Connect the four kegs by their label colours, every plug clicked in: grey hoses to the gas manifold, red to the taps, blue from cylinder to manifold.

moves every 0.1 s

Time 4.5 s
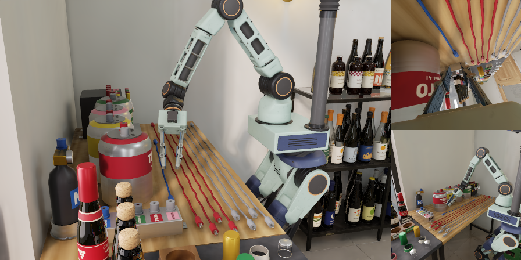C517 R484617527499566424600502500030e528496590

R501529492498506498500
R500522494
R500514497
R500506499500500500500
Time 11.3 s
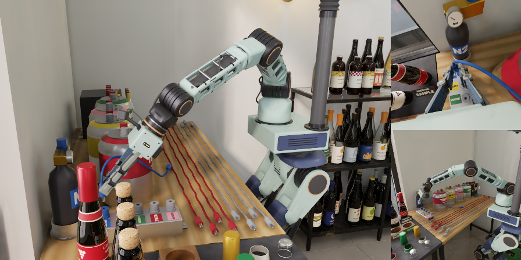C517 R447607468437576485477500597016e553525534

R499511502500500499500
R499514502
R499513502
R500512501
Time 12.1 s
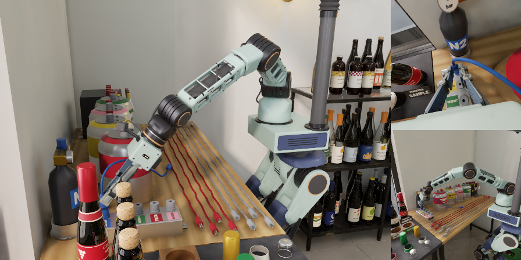C517 R446615469438577485477501597016e551529533

R503529501502500495500
R503529501
R503529501
hold
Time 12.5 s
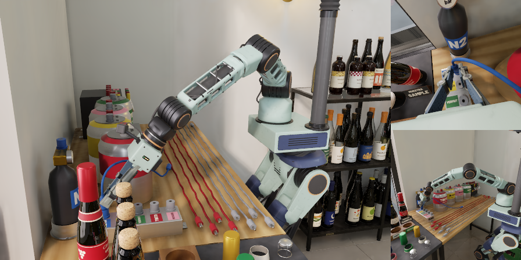C517 R446616469438577485477501597016e550530533

hold
R501513501501500498500
R500503501501500500514
R499500500
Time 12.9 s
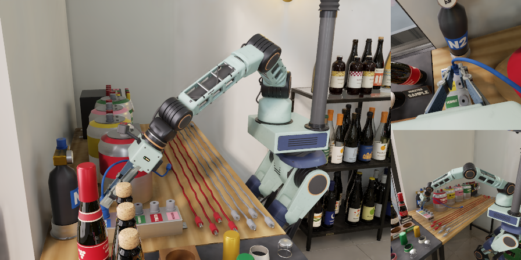C517 R447616469437577485477500597018e552529533

R499499500
hold
hold
hold
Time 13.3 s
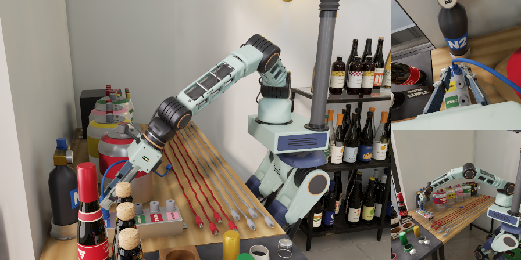C517 R446616469438577485477500597031e551529533

hold
R504498501
R510495502
R518490504501500500500
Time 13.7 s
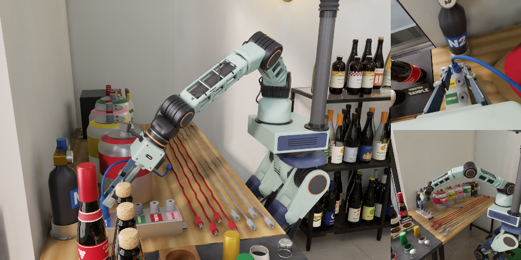C517 R449615470438577485477500597031e553527533

R526487507503499499500
R534485511508497497500
R541485514513494495500
R547485516519492492500
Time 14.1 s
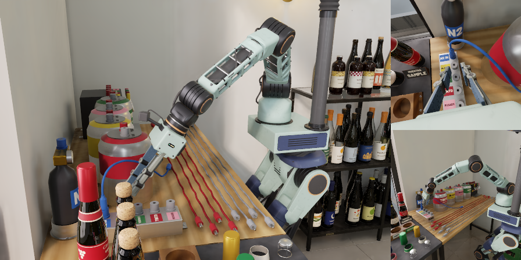C517 R465608475443582493470488595031e562517536

R551486519524490491500
R552486520526488490500
R551487521526487490500e514492503
R549488522525485490500e514493503
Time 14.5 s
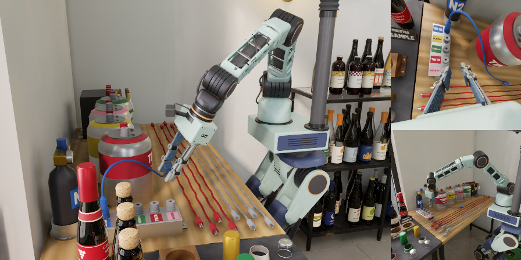C517 R485603483453587512453463580031e569511539

R544491525524485489500e510493504
R530497532523485489500
R515502539522484488500
R500509546521484487500
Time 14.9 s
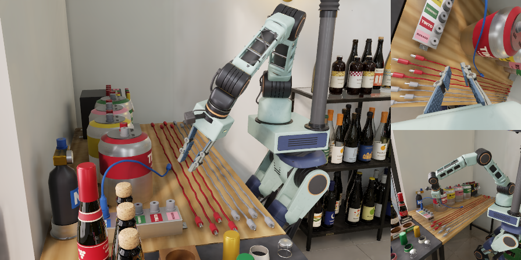C517 R498601500463586534427450546031e571507542

R489512552521484486500
R484514553519485485500
R483515554519486484500
R483515555519486483500
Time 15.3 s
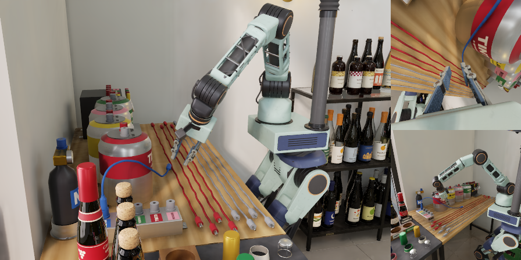C517 R492606521471582549411458517031e562506545

R483515552518487482500
R484515553518488482500
R484516553518489482500e477516496
R486518546517491484500
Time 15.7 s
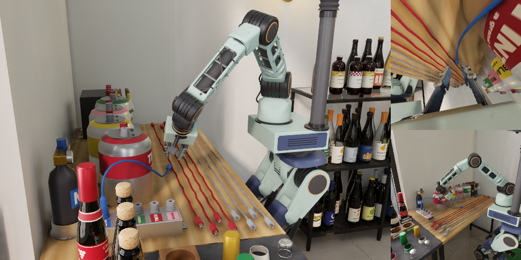C517 R484614547483571568401487489031e551511545

R488521538514493487500
R492525527509495492500
R496525516504498496500
R498520508502499499500
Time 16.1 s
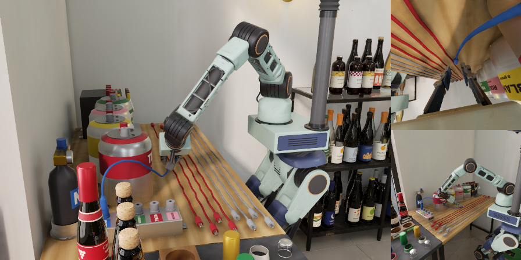C517 R481625557487564576402500482031e544520542

R499513503
R501506501
hold
hold
R499500499
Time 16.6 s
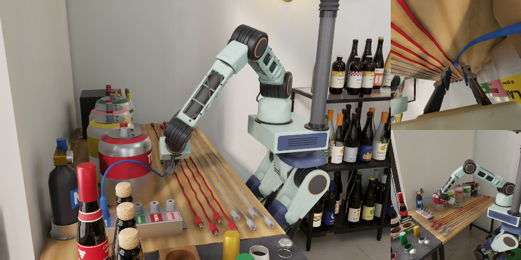C517 R481627558486564576402500482031e543522541

hold
R500500501
R498502509500499500500
R496505518500498500503
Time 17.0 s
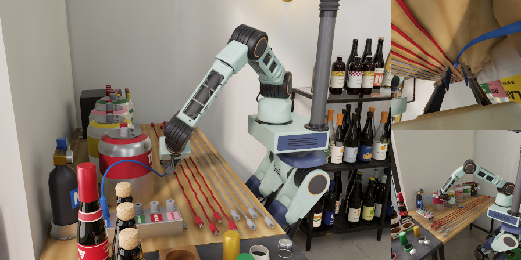C517 R481627558486564576402500482031e543522541

R494507525500498500500
R493508527500498500500
R494511520
R494513510
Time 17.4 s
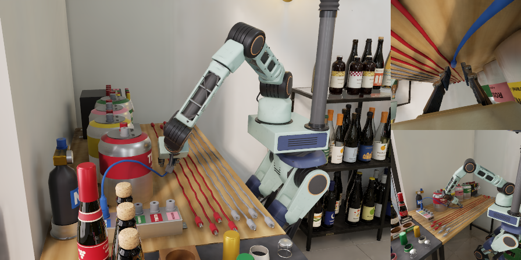C517 R478631569484564575402500479034e541521543

R490510502
R487505499
R490506498499499500500
R495509498
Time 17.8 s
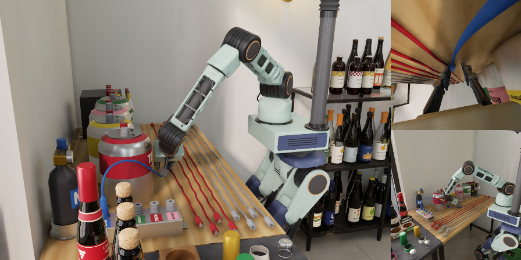C517 R474634570484564576402501479034e538524543

R496509498499499501465
hold
hold
hold
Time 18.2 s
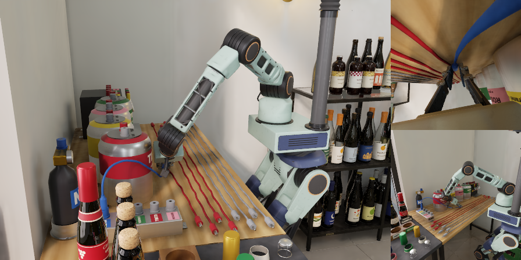C517 R474634570485563576402502479019e537525542

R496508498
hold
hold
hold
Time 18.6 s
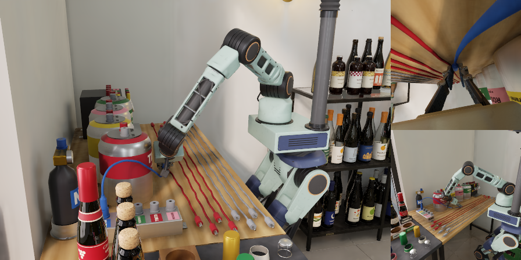C517 R474634570485563576402502479017e537525542

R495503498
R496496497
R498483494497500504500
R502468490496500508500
